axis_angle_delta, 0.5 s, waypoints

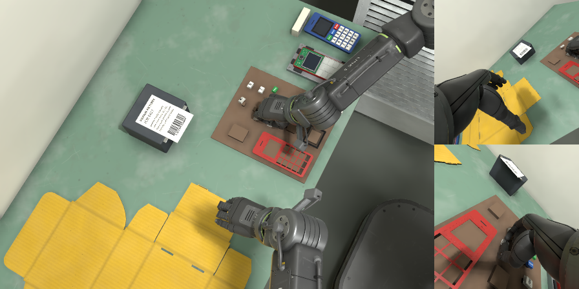R 568 -76 805, 4 0 -100, 100 7 4, 0, tips 15 29 90, 15 48 92, 6 36 60, -8 34 53, -18 33 48. L 484 177 1011, 0 0 -100, -100 0 0, 81, tips 13 10 103, 18 -89 104, 3 -90 105, -11 -90 102, -24 -88 86. Camera 378 309 2010, 22 -22 -95, -88 -47 -9

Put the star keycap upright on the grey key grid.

right position: -0.1 0.0 1.5; gripper: 0.0; thumb: 0.0 0.3 -0.1; index: 0.0 -0.3 -0.1; middle: 0.0 0.0 -0.1; ring: 0.0 0.0 -0.2; little: 0.0 0.1 -0.2
left position: 0.0 0.0 0.0
